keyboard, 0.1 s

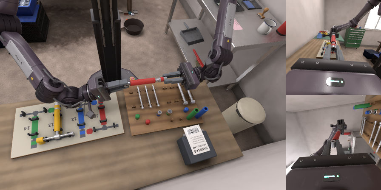R -11 510 324, 95 -20 23, 20 98 5, 17. L 153 514 362, -97 -2 -23, -23 1 97, 15. Base. Camera 1522, 10 87 48, 99 -11 0

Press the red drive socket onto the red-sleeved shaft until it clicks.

R> x17 L> a4 s1 x15
